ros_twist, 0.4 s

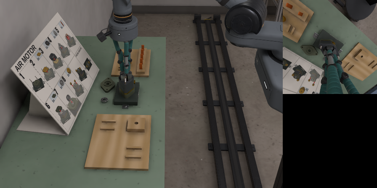R 593 -181 117, 0 0 -100, -98 20 0, 11. Base. Camera 452 998 874, 6 -80 -60, -100 -6 -2

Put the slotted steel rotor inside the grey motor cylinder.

twist: {linear: {x: -0.001, y: -0.001, z: -0.026}, angular: {x: 0.00, y: 0.00, z: 0.00}}
gripper: {position: 0.007}
cmd_vel: {linear: {x: 0.000, y: 0.000}, angular: {z: 0.000}}
